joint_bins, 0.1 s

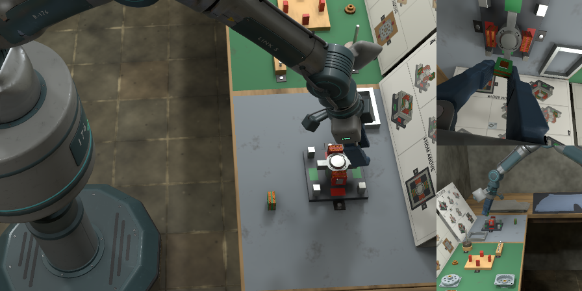R joints 10 52 78 7 31 -8, 769 -113 101, 35 0 -94, 12 99 4, 28. Torso joints 216. Base. Camera 520 -824 1184, -3 55 -83, 100 0 -4

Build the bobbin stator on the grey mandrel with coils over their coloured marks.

127 134 121 128 129 121 2 128 128 128 128
